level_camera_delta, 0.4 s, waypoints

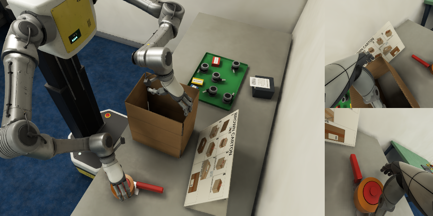R -197 1121 416, 0 100 0, 45 0 -89, 104, tips 7 -24 126, 25 126 126, 7 127 127, -11 128 123. L 7 838 645, -31 94 14, -86 -34 37, 104, tips 6 39 115, 24 -142 111, 6 -143 112, -12 -143 108. Base. Camera 1992, -1 80 60, 100 1 0

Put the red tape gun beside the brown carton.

R501562499500500500500t500499500i500500500m500500500r500500499 L500500500500500500500t500501500i500500501m500500500r500500500 B500500500
